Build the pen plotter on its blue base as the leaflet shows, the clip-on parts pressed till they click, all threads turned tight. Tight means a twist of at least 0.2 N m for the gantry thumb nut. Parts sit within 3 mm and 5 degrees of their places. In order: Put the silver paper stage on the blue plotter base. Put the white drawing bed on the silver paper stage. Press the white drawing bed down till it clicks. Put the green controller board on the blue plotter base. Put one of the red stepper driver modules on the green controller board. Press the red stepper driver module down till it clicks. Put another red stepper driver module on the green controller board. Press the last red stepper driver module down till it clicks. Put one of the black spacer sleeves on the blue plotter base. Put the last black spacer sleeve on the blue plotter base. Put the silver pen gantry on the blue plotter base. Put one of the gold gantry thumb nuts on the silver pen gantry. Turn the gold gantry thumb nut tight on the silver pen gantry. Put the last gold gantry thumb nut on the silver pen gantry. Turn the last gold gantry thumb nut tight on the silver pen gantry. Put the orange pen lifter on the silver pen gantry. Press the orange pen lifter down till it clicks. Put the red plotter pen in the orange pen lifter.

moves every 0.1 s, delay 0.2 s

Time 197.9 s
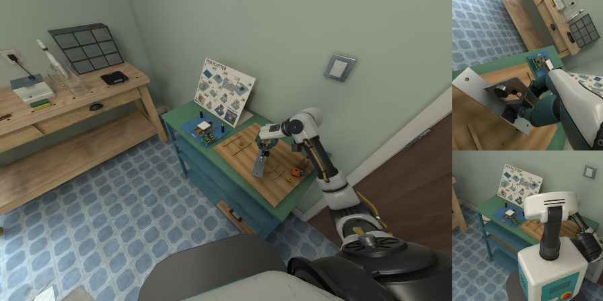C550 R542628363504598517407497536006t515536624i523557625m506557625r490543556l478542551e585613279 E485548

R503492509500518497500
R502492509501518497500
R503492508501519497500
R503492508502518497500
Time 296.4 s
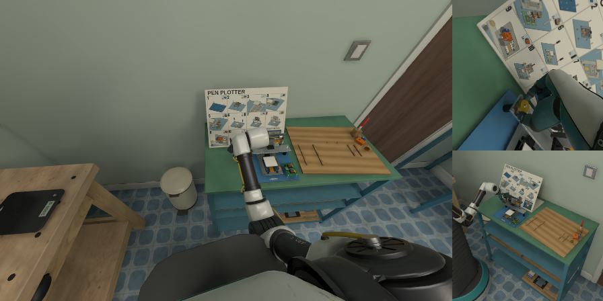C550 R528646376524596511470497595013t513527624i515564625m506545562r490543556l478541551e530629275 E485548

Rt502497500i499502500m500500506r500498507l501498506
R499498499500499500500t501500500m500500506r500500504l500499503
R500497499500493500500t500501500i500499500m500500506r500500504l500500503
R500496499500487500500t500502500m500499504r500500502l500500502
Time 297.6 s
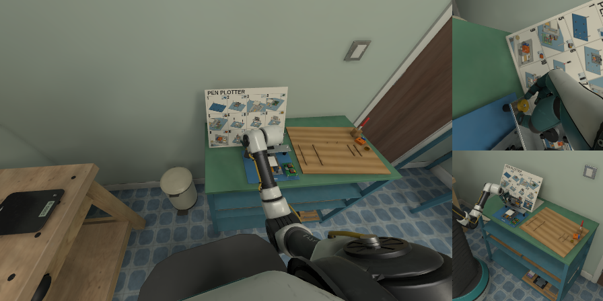C550 R528646375517597519432498573016t515525624i515569625m507543574r490540566l479540559e542629277 E485548

R501498498500483501500
R500498498500483500500
R500498498500483500500
R500498499500484501500
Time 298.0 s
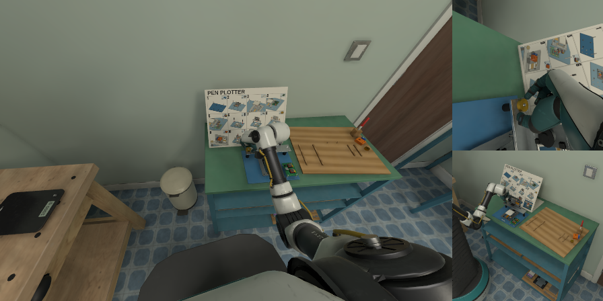C550 R528646375512597523416498554017t515525624i515569625m507543574r490540566l479539560e550627280 E485548

R500498499501490501500
hold
hold
hold
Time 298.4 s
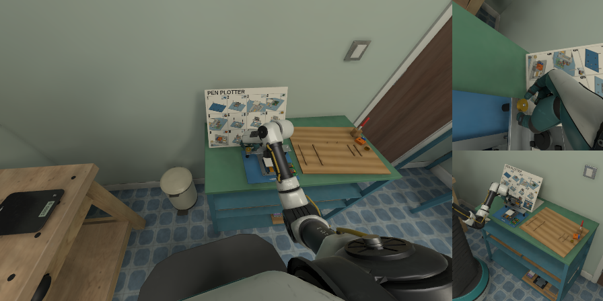C550 R528646375507596525407497537017t515525624i515569625m507543574r490540566l479539560e556625282 E485548

R499498499499508500500
R498498500499514500500
R498498499500511499500
hold
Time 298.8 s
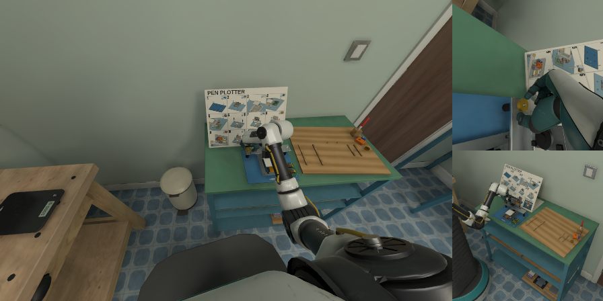C550 R528646375508597524410497544017t515525624i515569625m507543574r490540566l479539560e555625282 E485548

hold
hold
R500500499t500504500i500496500
R500501499
Rt500504500i500496500
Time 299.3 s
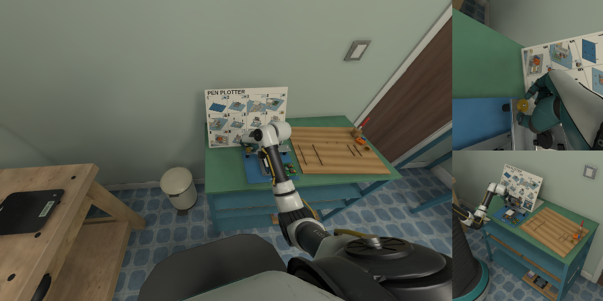C550 R528646375511597524413498550017t515525624i515569625m507543574r490540566l479539560e552626281 E485548

Rt500504500i500495500
Rt500504500i499500500
Rt501504500
Rt501505499i501493498
Rt502516495i503480494m500500498r500500498l500501498
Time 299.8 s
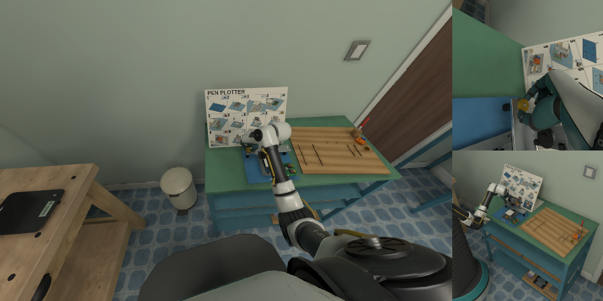C550 R528646375511597524413498550011t514529624i515566626m507543574r490540566l479539560e552626281 E485548

Rt503527489i505469487m500500497r500500497l501500497
Rt504530487i506467485m500500497l501501497
Rm500500497r500500497l501501497
Ri503469486m500500497r500500497
R500499499500501500500t505530487m500500497l500500498
R500499499500504500500t506527489i504472488m500500497r500500497l500500498
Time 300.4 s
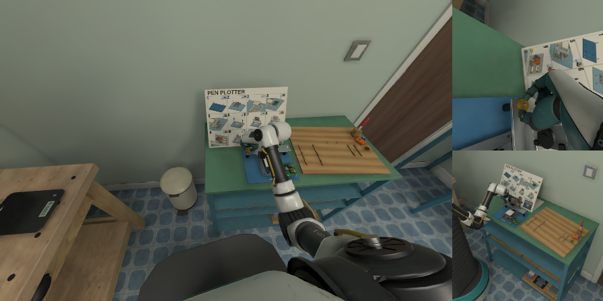C550 R528646375511597524413497550007t514531624i517563625m507544570r490540563l479540556e552626281 E485548

R500499499500508500500t505523492i503476491m500500497l500500498
R499499499500510500500t506525490i505473489m500500497r500501497l500501498
R498499498500510500500t506528489i506470487m500500497l500501498
R498499498500509500500t505529488i506469486r500501498
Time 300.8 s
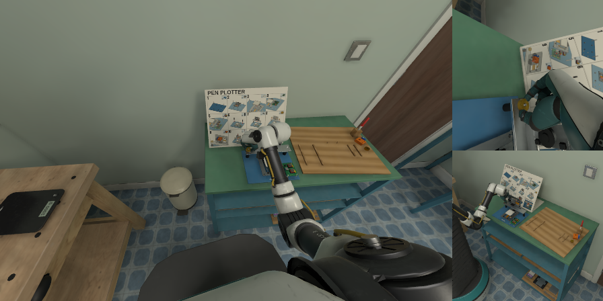C550 R529646376512597523416497554007t514531624i515563625m507544567r490540560l479540554e552627280 E485548

R497499498500509500500m500501498l500501498
R497499497500509500500t506529488i506470486r500501499
R497499497500510500500
R497499498500510500500
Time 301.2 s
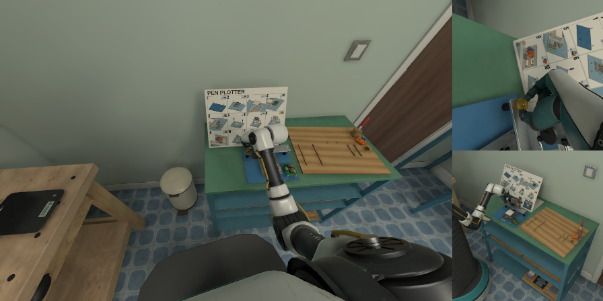C550 R528646376515597521425497566006t513532623i515562625m507544564r490541557l478541552e547628278 E485548

R498499498500509499500t509529487r499501499
hold
R498499497499502500500
hold
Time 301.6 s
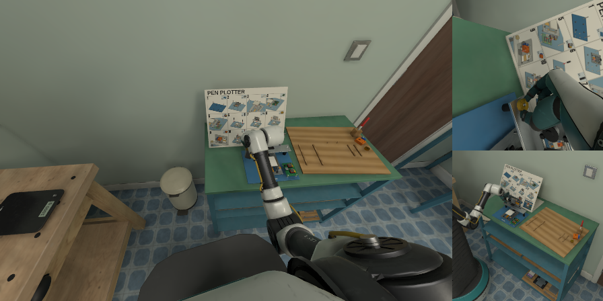C550 R528646376518596520434497575006t511532623i515561625m507545563r490542557l478542551e543629276 E485548

hold
R497499497500503500500t511529488i506472487r500501500
R497499498500506500500
R497499498499508500500
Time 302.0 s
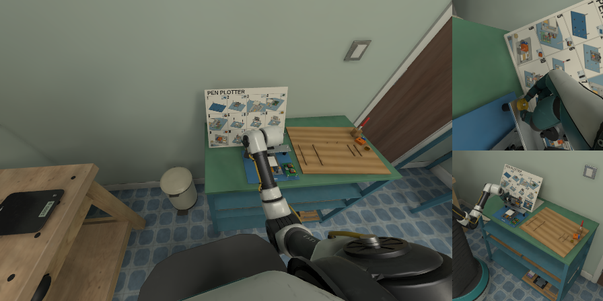C550 R528646376518597519436497576006t511532623i515561625m507545563r490542556l478542551e542629276 E485548

R497499497499508500500
R497499497500508500500
R497499497500508500500t513530487
R497499497499509500500
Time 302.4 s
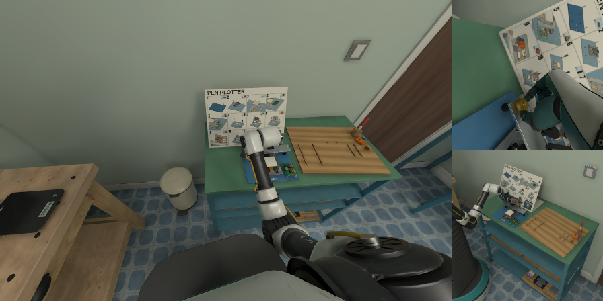C550 R528646376520597517443497582006t510532623i515561625m507545563r490543556l478542551e539629276 E485548

R497499497499508500500
hold
R497499497t515530487
hold
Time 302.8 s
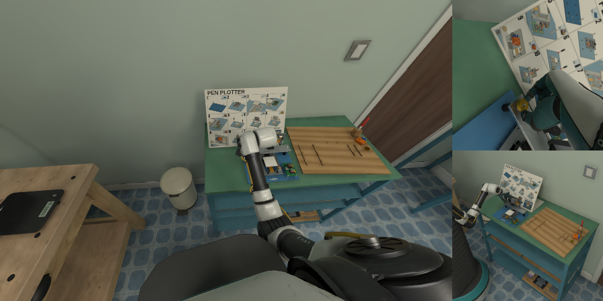C550 R528646376521597515453497588006t509532623i515561625m507545563r490543556l478542551e536630275 E485548

hold
R499498499500500500500t516530487
hold
Rt517530487i505474488
R495498497t513529487i505473488
